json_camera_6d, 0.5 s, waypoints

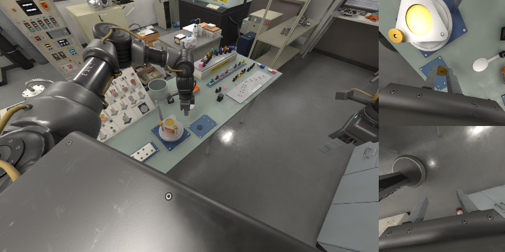R 460 52 413, 0 57 82, 80 -49 34, 69. L -17 -82 724, 1 56 83, 6 -83 55, 23. Base. Camera 1551, 0 -57 -82
{"right": {"position": [0.460, 0.052, 0.413], "rotation": [-0.596, -0.662, 0.455, 0.803, -0.491, 0.338], "gripper": 0.069}, "left": {"position": [-0.017, -0.082, 0.724], "rotation": [-0.998, -0.044, 0.038, 0.058, -0.830, 0.555], "gripper": 0.023}, "base": [0.000, 0.000, 0.000]}

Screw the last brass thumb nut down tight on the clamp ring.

{"right": {"position": [0.459, 0.052, 0.413], "rotation": [-0.596, -0.662, 0.454, 0.803, -0.491, 0.337], "gripper": 0.069}, "left": {"position": [-0.090, -0.084, 0.698], "rotation": [-0.915, 0.335, -0.226, -0.404, -0.755, 0.516], "gripper": 0.013}, "base": [0.000, 0.000, 0.000]}
